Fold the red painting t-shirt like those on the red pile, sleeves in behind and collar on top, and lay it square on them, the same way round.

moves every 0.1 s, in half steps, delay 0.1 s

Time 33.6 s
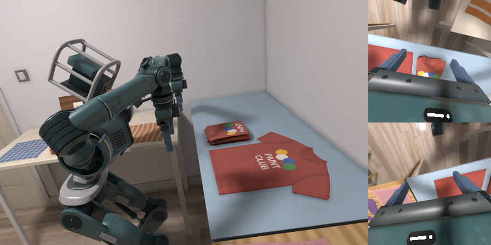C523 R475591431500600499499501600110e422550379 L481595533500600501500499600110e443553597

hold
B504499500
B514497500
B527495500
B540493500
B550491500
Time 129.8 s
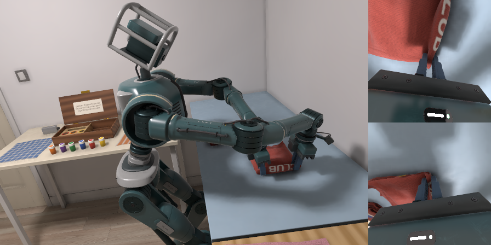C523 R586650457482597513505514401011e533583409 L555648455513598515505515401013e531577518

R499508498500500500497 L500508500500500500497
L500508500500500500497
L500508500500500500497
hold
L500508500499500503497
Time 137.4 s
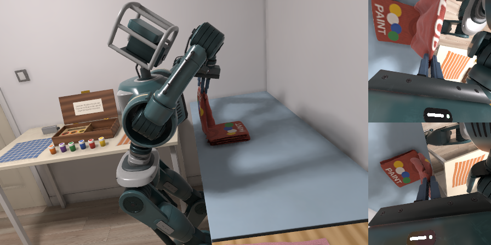C523 R509583528476595517403476498006e514517444 L508581558477596486403476498008e485564621

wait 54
R500502500e495496503
R497504499e490492503 L497504499
R495508498499500503500e491492505 L495508498499500503500
R493512499500500504500e493494504 L493512499
R495516498500500504500e496498504 L493516499500500504500
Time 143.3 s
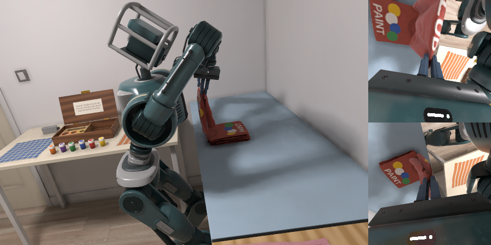C523 R508584527475595517403475498006e513516444 L508582558476596486403475498008e485564621

R493520499500500504500e497498504 L493520499500502504500
R493524499500502504500e496498509 L493524499501502506500
R493528499501502506500e494496510 L493530499501500506500
R497532499500500509500e496498513 L496534500499500507500
R500536500500500509500e498502519 L498536501499500507500
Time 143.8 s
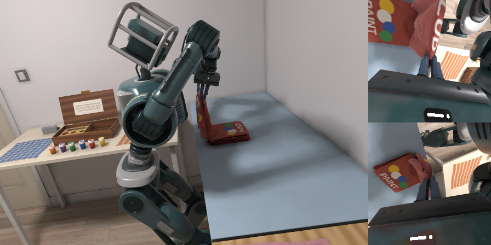C523 R506590527470594517405470499006e511515446 L506589558471595486405470498008e483566622

R504538503499500507500e503508519 L503538501499500507500
R510538502499500507500e512516514 L509538500499500507500
R519530502501500506500 L519528502501500506500
R528518502501500506500 L528518502501500506500
R534512501500500504500 L535512503500500504500
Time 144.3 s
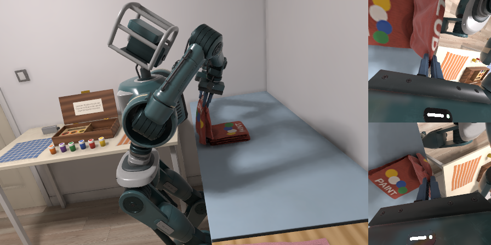C523 R509600528463591517407463498006e513518450 L509598558464592486407464498008e483569622

R541510502500500504500 L539510503500500504500
R541510502 L542512503
R538512501499502503500 L539512503499500503500
R537512502499502503500 L537512502499500503500
R538512503499500503500 L538514503
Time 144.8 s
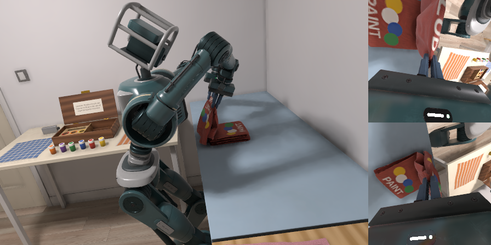C523 R520603528460590517408460499006e519524451 L519601559461591486408460498008e490570620

R538514503e522532504 L538514503501500502500e521498489
R537516502499500503500e521532503 L535514503
R536516500 L534516501501500502500
R534518501501500502500 L534518501
R532520502502500504500 L533520503499500503500
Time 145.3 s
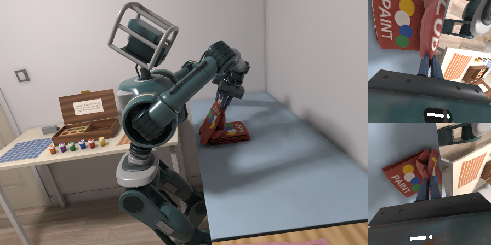C523 R531608529458589517409458498006e525534453 L530606559458590486409458498008e498571616

R532520502 L533522503499500503500
R532522502499500503500 L532524502501500502500
R532524502 L531524500501500502500
R530526503499500503500 L530526503499502503500
R530526501 L529526503
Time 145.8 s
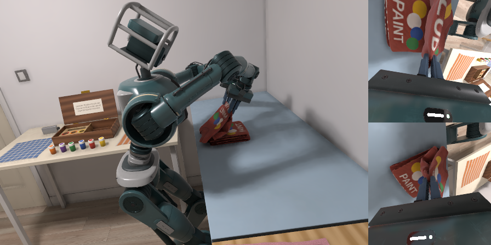C523 R539614529455588517411455499006e528543457 L539612560456589486411455498008e503574612

R528528502501500502500 L528528502501500502500
R528528502e515546508 L526528503
R528530502e513546507 L526530503
R525530501499500503500e508546512 L526530503501500502500
R523530502e506548512 L523530502
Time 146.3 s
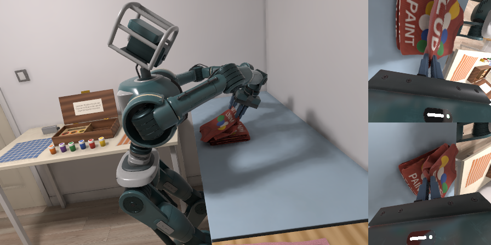C523 R547622530454587517412453498006e531554460 L546620561454588486411454498008e508576609

R521532503 L521532503
R521530501 L519530502
R516526501 L516526501
R513524500e500532504 L513522500
R512520501e499530503 L512520501
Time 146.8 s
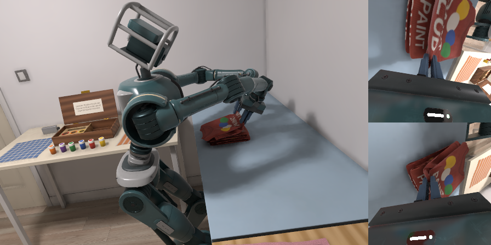C523 R551630530453587517412453498006e531564463 L551628561454588486412453498008e511579606

R509516500 L507516501
R505512502 L505514502
R504510500 L504510500
hold
R502502499 L500502500
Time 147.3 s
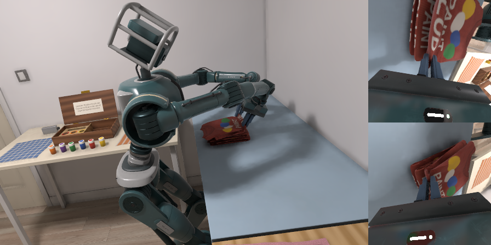C523 R553633530453587517412453498006e531568465 L552631561454588486412453498008e512581605

L501500502
hold
hold
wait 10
R502502499 L500502500
R504502500501500497500 L503502501499500498500
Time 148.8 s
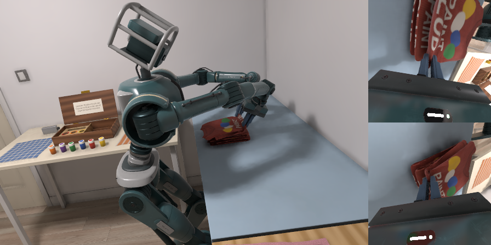C523 R553633530453587517412453498006e531568465 L552631561454588486412453498008e512581605

R505502502500500496500 L507504501500500496500
R507502501499500494500 L507504501499500494500
R508504503499498494500 L507504501499500494500
R510504502499498494500 L508504503501498493500
R507504501500500496500 L508504503
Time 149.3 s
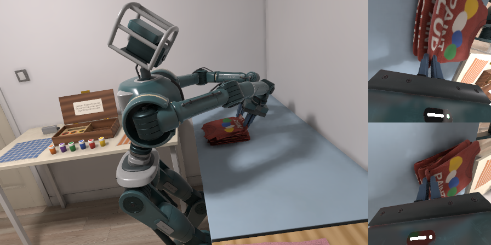C523 R555634531457589516410457498006e531568465 L554632561458590486409458498008e511581606

R504502500 L504502500501500497500
R503500501501500497500
hold
R500500500500500500500 L501500502
hold
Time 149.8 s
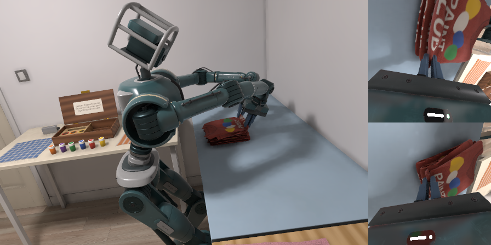C523 R556634531460590516409460498006e531567465 L555633561460591486409459497008e511581606

hold
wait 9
R502500499500500500509 L500500500499500498508
R502500499499500498500
R504498500500500496518 L503498501500500496517
R507498501500500491500 L507496501500500491500
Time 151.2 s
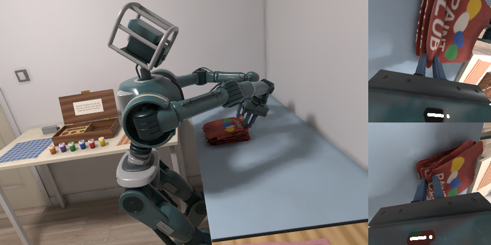C523 R556634531460590516408460498020e531568465 L555633562461591486408460497020e511581606

R511498499501500488507 L512496501500500487506
R515498499501500484500 L516498501501500484500
R521498501500500478500 L521500501501500479500
R523500502501500475500 L524502499499500476500e488492511
R525504501500500473500e504480485 L525502501500500473500e487490513
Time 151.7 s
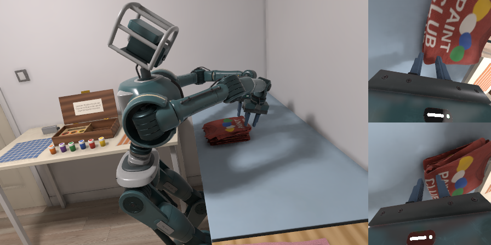C523 R560634531475595517403475497031e531562463 L559632562476596486403475497031e509580608

R527504500501500475500e501482488 L528502502500500473500
R528500502502500477500e499482494 L528502502500500478500
R528492502501500479500e498482496 L525494501500500482500
R522484500499500485500e500490496 L521482501501500484500
R515468499500500491500e500486491 L516466501501500488500
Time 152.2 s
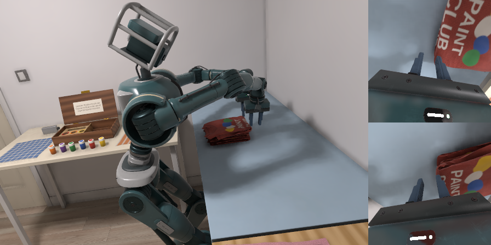C523 R567633532496598518400496497031e531557460 L566632562496599486400496497031e506578611

R507452501500500496506e495476491 L509452500499500494507
R498436501501500497500e494464492 L499438498
R492430502e492462488 L491432500
R491454500 L493454499
R497486499 L498484501
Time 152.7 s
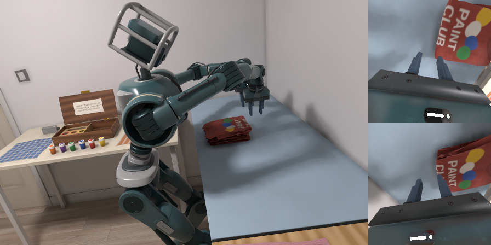C523 R568619532500598518400500497037e530550458 L567617562501599486400501497038e505574611

R500500500
hold
hold
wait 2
R500498496498498501540 L499500503502498499540
R498494487497496499540 L499498507503496501540
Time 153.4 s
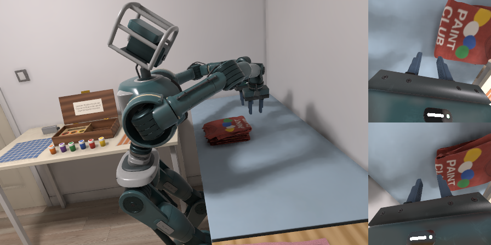C523 R568618531499598518400500497037e530549458 L567616562501599486400500497038e505573611

R497490477497490499540 L498492514503494501540
R495486464496484497540 L497488520504492500540
R493480450495478498540 L491486527505488502540
R488476437492474497540 L489484532505486502540
R484474425490470498534 L488482538507484501533
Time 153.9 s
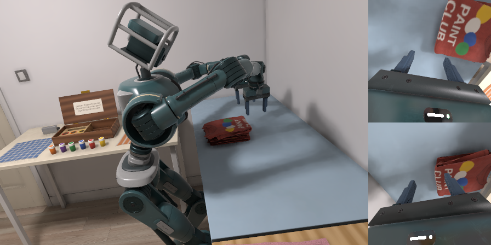C523 R567615524499599515401501485076e531545451 L566614567501599490400500490077e503572613

R481474418490468498500 L485480541509482500500
R479474414489466496500 L482480540508480503500
R475476412487466497500 L480480539508480503500
R473480411488466499500 L479482538508482503500
R475484410490466498500 L479484538507482501500
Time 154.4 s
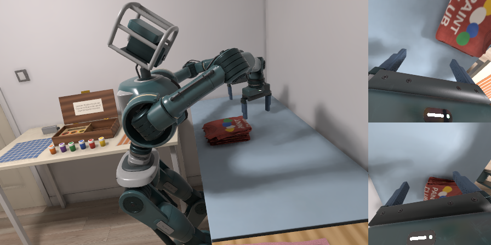C523 R562608501499600505410501456110e529535432 L561609577500600497404500473110e498570616

R472486409495468498500 L477486534504482500500
R468486406498470501500 L474486533503480501500
R464488406498470501500 L472486532501480502500
R458488404498470501500 L469486531500480500500
R453490403499470503500e450500405 L464486531500480500500
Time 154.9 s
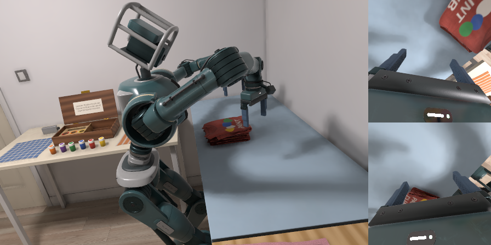C523 R554604475500600501428501431110e521532408 L555605587500600501410500456110e490569620

R452490401501470502500 L463486530500480500500
R451492404498472501500 L466488526500482500500
R453496412498474501500 L467492523500482500500
R461498428498480501500 L471494519500486500500
R469498444500484500500 L476494514501490502500
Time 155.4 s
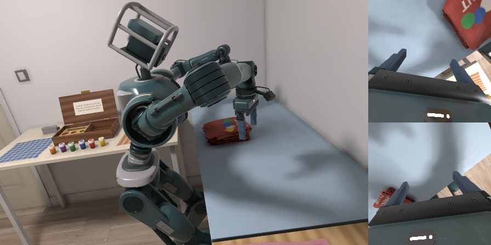C523 R541601449500600500450500414110e506535383 L545601595500600501420501441110e479569623

R481498463500490500500 L485496510501494502500
R488500477499494503500 L492498506500496500500
R495500489
L498500501
hold
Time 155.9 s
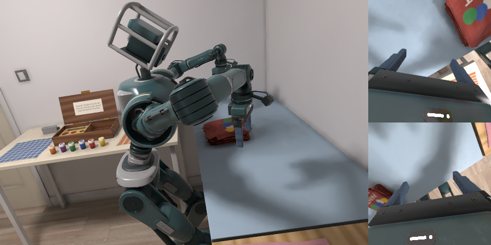C523 R536601439499600500458500409110e498540374 L541600597500600501423501436110e476569624

hold
hold
hold
hold
hold
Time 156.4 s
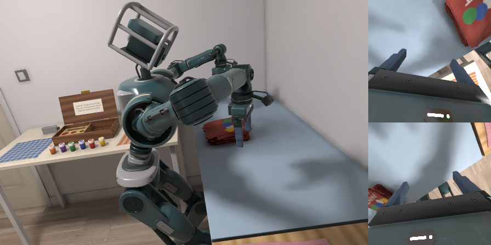C523 R536601439499600500458500409110e498540374 L541600597500600501423501436110e475569624

hold
hold
hold
hold
hold
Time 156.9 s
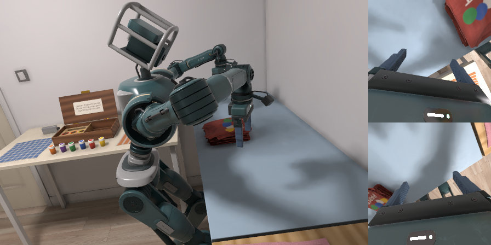C523 R536600439499600500458500409110e498540374 L541600597500600501423501436110e475569624

done
